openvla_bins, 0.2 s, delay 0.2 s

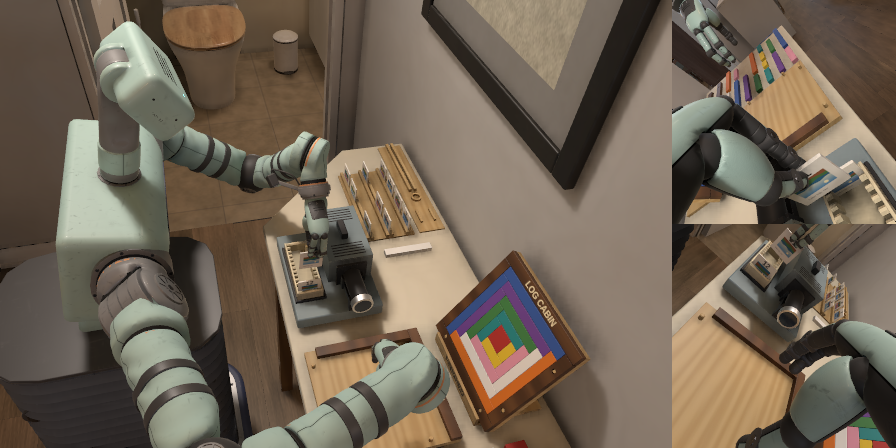R 77 261 936, -5 70 71, -9 -71 70, 68, tips 13 -1 104, 18 80 105, 4 79 105. L -49 57 1154, -12 77 63, -37 -62 69, 0, tips 12 -31 104, 18 -42 105, 4 -44 105. Base. Camera 1013, 5 -71 -71

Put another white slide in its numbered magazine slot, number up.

128 128 128 128 128 128 217 128 128 128 128 128 128 128 128 128 127 130 130 127 130 129 1 128 128 128 128 128 128 128 128 128 128 128 128
